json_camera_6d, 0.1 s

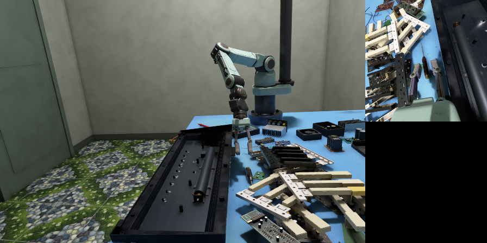R 187 85 748, -3 86 -51, -99 6 15, 24. Camera 391, -10 -96 -28
{"arm": {"position": [0.187, 0.085, 0.748], "rotation": [-0.161, -0.503, -0.849, -0.987, 0.056, 0.154], "gripper": 0.024}}

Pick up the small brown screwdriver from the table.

{"arm": {"position": [0.198, 0.103, 0.743], "rotation": [-0.157, -0.542, -0.825, -0.987, 0.054, 0.152], "gripper": 0.024}}
